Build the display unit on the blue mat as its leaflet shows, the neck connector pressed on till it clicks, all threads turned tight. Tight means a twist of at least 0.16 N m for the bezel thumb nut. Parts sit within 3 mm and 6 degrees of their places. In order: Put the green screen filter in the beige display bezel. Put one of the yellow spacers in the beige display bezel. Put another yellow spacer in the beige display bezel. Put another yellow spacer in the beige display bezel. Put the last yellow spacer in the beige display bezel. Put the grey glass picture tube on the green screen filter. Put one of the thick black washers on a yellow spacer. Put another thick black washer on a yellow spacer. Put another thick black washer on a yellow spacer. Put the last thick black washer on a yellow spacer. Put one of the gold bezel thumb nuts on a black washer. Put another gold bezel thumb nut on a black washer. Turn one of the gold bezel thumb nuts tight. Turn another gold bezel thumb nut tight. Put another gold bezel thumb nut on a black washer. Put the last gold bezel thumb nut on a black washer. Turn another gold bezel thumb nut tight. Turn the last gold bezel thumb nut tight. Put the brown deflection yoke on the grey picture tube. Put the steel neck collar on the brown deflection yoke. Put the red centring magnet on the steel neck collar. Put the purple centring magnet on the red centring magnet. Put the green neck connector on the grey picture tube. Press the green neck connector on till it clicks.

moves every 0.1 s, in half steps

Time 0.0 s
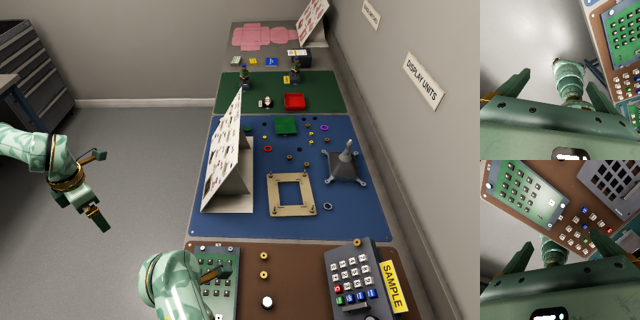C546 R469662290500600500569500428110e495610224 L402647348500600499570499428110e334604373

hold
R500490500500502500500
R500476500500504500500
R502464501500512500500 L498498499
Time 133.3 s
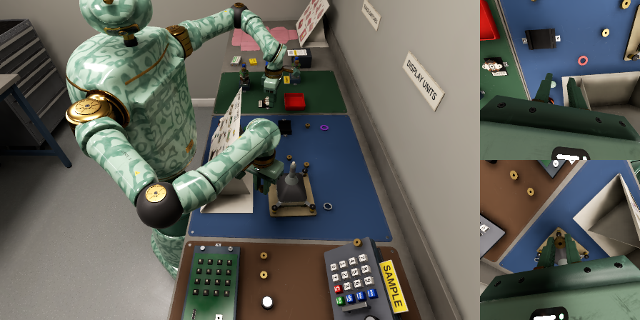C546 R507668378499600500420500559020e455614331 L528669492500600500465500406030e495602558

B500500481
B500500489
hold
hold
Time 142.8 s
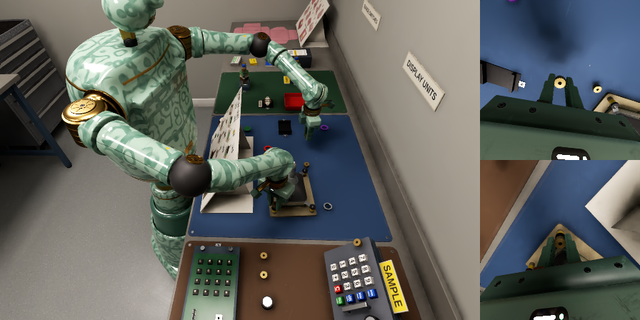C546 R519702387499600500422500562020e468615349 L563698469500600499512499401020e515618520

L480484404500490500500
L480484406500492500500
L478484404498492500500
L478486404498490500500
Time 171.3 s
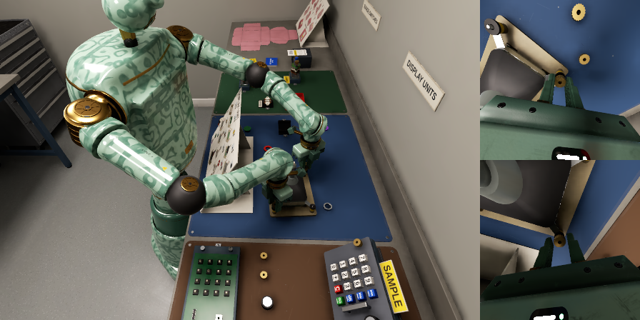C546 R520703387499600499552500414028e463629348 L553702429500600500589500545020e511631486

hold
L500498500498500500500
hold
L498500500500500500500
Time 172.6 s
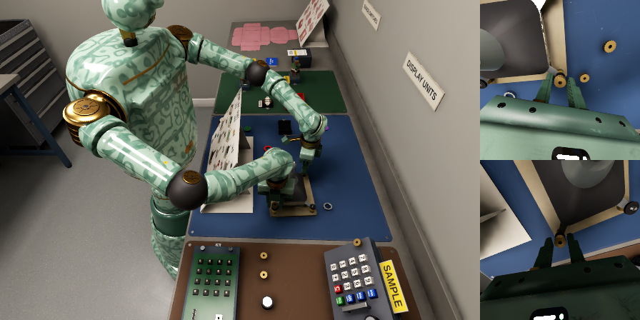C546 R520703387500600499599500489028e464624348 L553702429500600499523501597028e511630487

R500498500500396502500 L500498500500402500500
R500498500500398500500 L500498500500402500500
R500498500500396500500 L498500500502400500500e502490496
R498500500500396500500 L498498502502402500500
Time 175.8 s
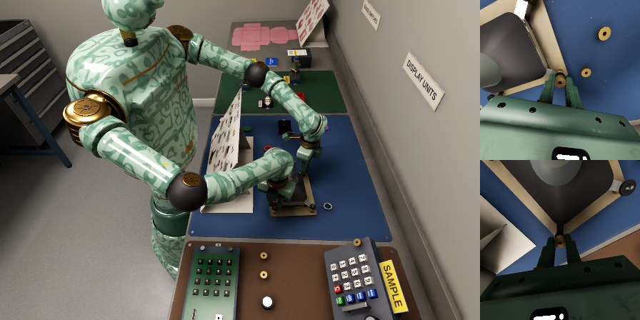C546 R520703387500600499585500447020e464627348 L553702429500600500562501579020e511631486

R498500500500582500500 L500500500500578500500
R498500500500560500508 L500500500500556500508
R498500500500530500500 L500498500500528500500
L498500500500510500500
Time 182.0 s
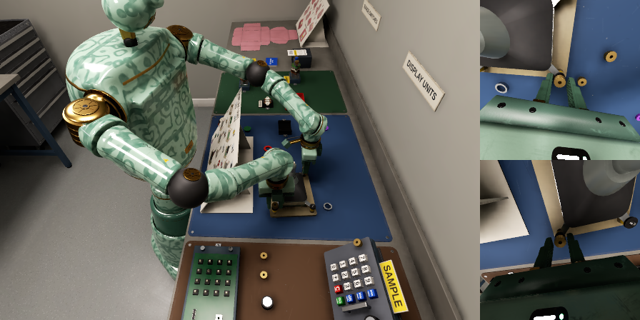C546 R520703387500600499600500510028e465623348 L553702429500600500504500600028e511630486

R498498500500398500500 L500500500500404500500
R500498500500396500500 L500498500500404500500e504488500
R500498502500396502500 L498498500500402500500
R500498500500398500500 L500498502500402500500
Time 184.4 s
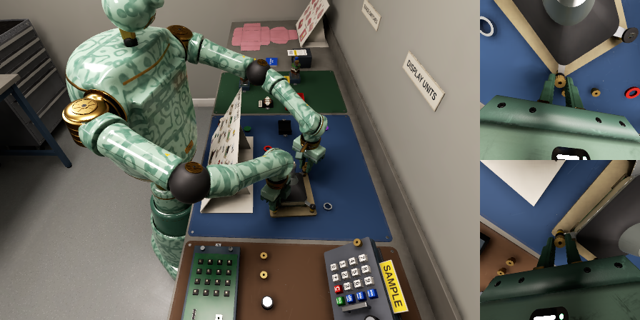C546 R520703387500600500568501574020e466620348 L553702429499600499440500580020e511629486

R498498500500604500500 L500498500500598500500e498500502
R498500500500604500500 L500498500500600498500
R498500500500602500500 L500498500500598498500
R498500500500604500500 L500498500500598500500
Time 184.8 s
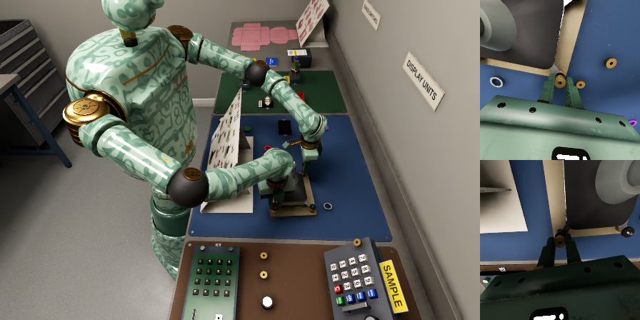C546 R520703387500600499600500504020e465623348 L553702429500600500510500599020e511630486

R498500500500604500500 L500498500500598500500
R498500500500604500500 L500498500500598500500
R498500500500600500500 L500498500500594500500e500500502
R498500500500582500500 L500498500498578500500
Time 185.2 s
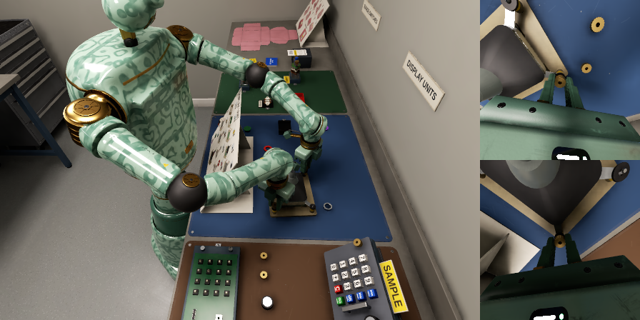C546 R520703387500600499573500432020e464627348 L553702429500600500575500567020e511631486

R498500500500558500508 L500498500498556500508
R498500500500532500500 L500498500500530500500
hold
L498500500
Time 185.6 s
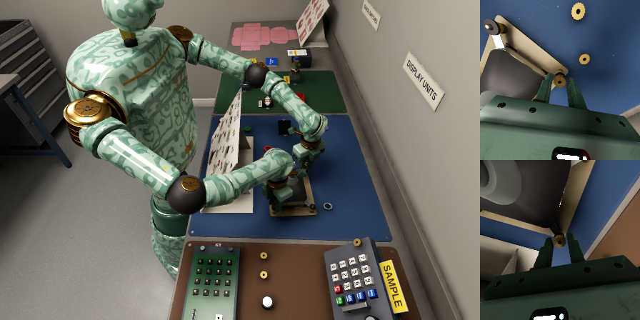C546 R520703387499600499551499414028e463629348 L553702429500600499590501545028e511632486

hold
hold
hold
R498498500500458500500 L498498500500452500500
R500498500500418500500 L498498500500404500500
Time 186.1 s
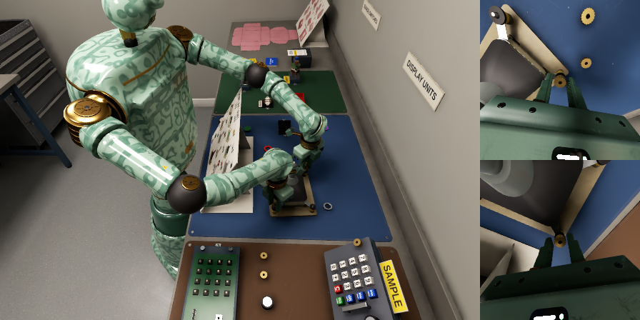C546 R519703387499600499562500422028e463628348 L553702429499600499582501557028e511632487

R500498500500406500500 L500498500500388500500e502490500
R498498502500404502500 L500500502500386500500
R500498502500402500500 L498500500500386500500
R500500500500402500500 L498500500502386500500
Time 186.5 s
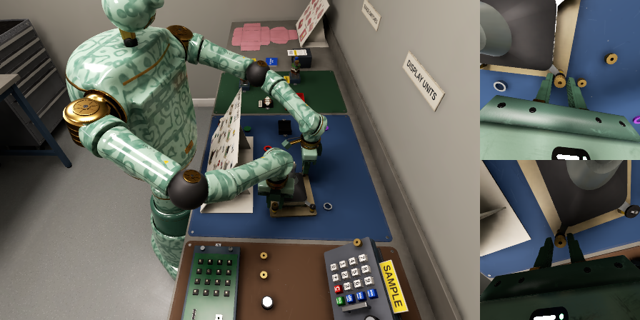C546 R520703387500600499599500484028e465624348 L553702429500600499510501600028e511630487

R498498498500404500500 L500498500502386500500
R498498500500404500500 L500498500500386500500e504488500
R498498500500404502500 L498498500500386500500
R500498500500404502500 L498498502500386500500
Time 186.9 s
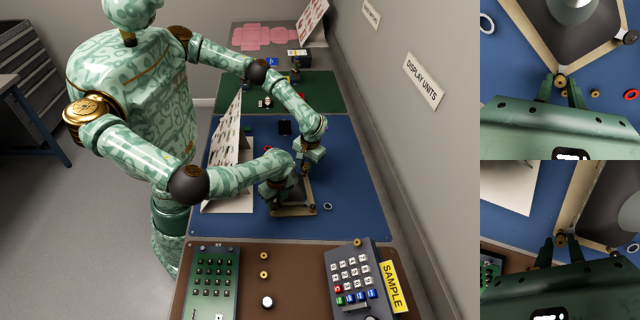C546 R520703387499600499579501561028e466621348 L553702429500600499423500564028e512629486

R500500500500404500500 L498498500500388500500
R500500502502404500500 L500498500500386500500
R498498502502404500500 L500500500500386500500e502488496
R500498500500404500500 L500500502500386500500
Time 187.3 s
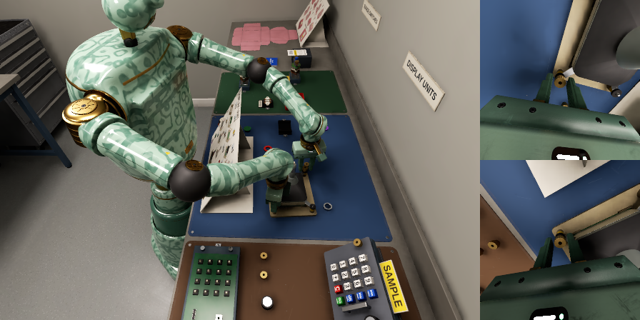C546 R520703387499600500526500597028e467618349 L554702429500600499400500493028e512627486

R500498500500404500500 L498498502500388500500
R500498500500404500500 L498498500502388500500
R498500500500404500500 L498498500500386500500
R498500500500406500500 L498500500500390500500e502488498
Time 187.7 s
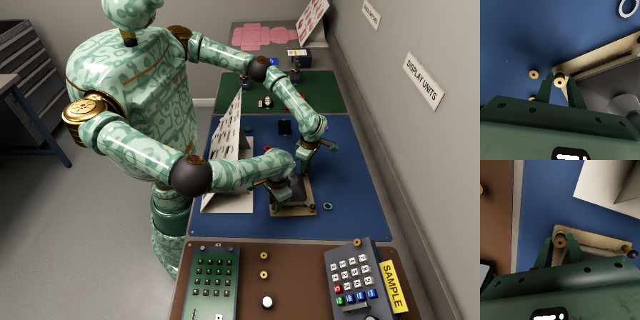C546 R520703387499600499455500589028e468616350 L553702429500600499440500420028e513626486

R498498500500424500500 L500500502500410500500
R500498502500446500490 L500498500500436500490
R500498500500472500500 L498498500500466500500
R500498500500492500500 L498498500500490500500
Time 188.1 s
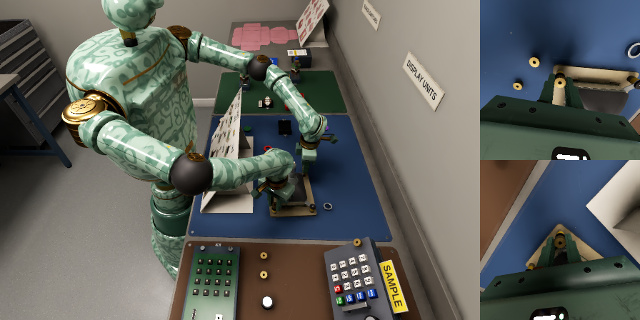C546 R520703387500600499422500562021e468614350 L554702429500600500487500401020e513624485

hold
R500498500500506500496 L498498500500508500500
R500500500500538500500 L498498500500544500497
R500500500500574500500 L498498500500584500500
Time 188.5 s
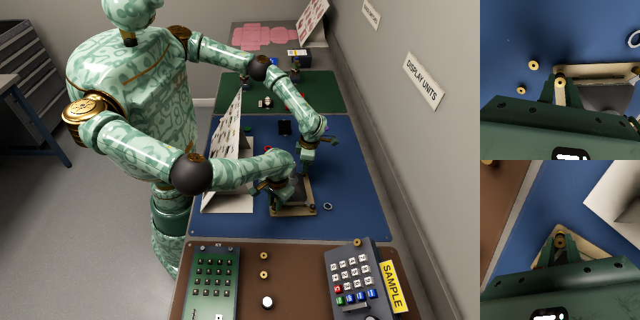C546 R520703387499600499435500576021e468615350 L553702429500600499465500406020e513624486

R500500500500590500500 L500498500500604500500
R498500500500590498500 L500498500500606502500e498504500
R498500500500590498500 L500498500500604500500
R498500500500590500500 L500498500500604500500
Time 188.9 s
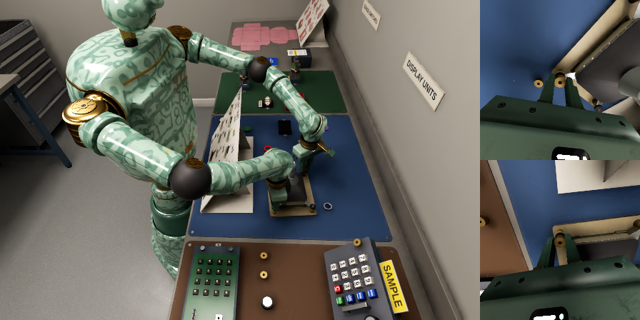C546 R520703387500600500499500600020e467617349 L553702429500600499408500460020e512626486

R498500500500590500500 L500498500500604500500
R498500500500592500500 L500498500500606500500
R498500500500590500500 L498498500500606500500e498504502
R498500500500590500500 L498498500498606500500
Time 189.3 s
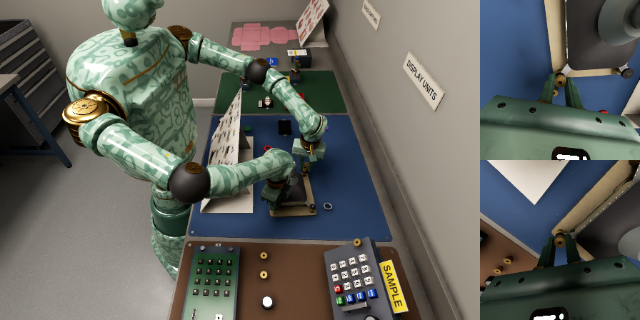C546 R520703387500600500563501578020e466620348 L553702429500600500408500538020e512628486

R498500500500590500500 L498500500498606500500
R498500500500592500500 L500500500500608500500
R498500500500592500500e498506500 L500500500500606500500e498502498
R498500500500588500500 L500500500500602500495
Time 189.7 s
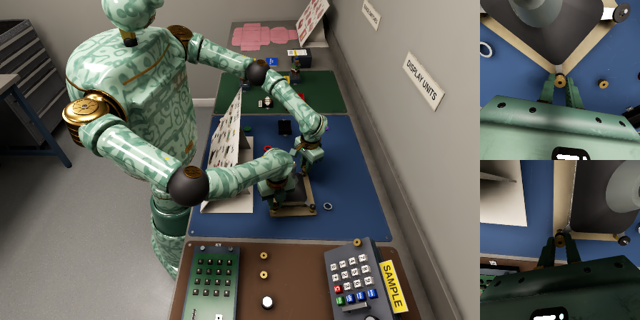C546 R520703387500600499598500520020e465622348 L554702429500600499463501593020e511629486

R498500500500572500500 L498498500500584500500
R498498500500552500490 L498498500500562500490
R498498500500528500500 L500498500500532498500
L498498500500510500500
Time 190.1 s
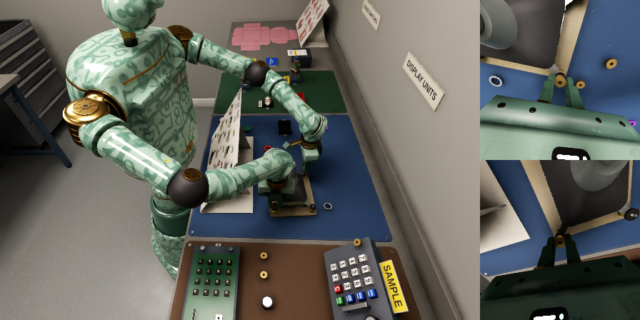C546 R520703387500600499599500487020e465623348 L554702429500600499500501600021e511630486

L498498500500502500500
hold
hold
R498498500500512500500 L498498500500514500500
R498498500500526500500 L498498500500526500500
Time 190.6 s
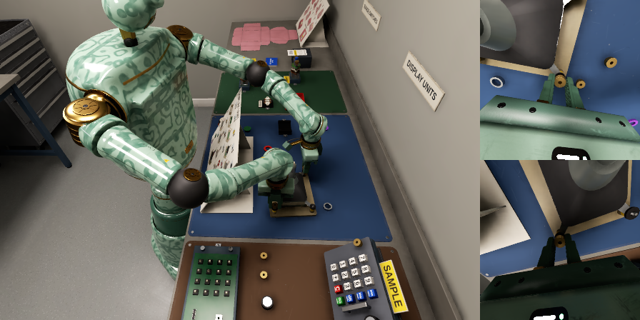C546 R520703387500600499599500486020e465624348 L553702429500600499502501600021e511630486

R498498500500532500500 L498498500500532500500
R498498500500532500500 L498498500500532500500
R498498500500530500500 L498498500500532500500
R498498500500530500500 L498498500500532500500
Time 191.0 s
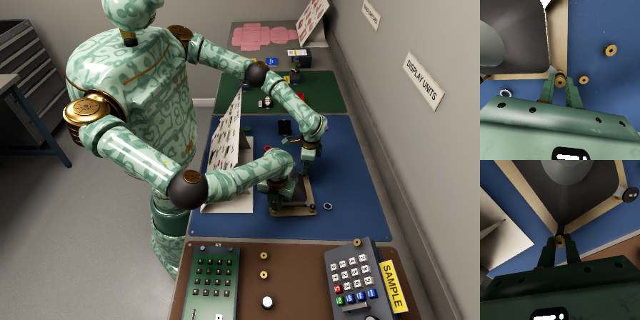C546 R520703387500600499593500463020e464625348 L553702429500600500525500597021e511631486

R498498500500532500500 L498500500500530500500
R498498500500532500500 L498500500500530500500
R498498500500532500500 L498500500500532500500
R498498500500530500500 L500500500500530500500
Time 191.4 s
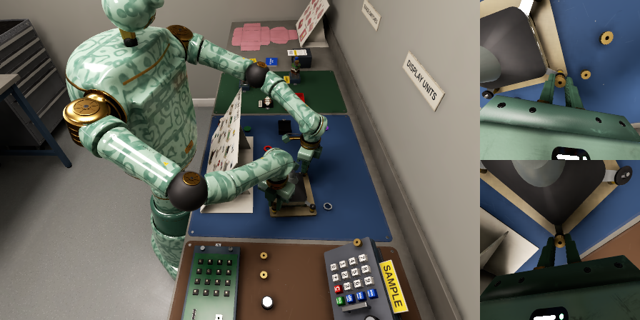C546 R520703387500600499582500443020e464626348 L553702429500600500547500588020e511631486

R498498500500524500500 L500500500498524500500
R498498500500516500500 L498500500500516500500
R500498500500500500500 L500498500500500500500
hold
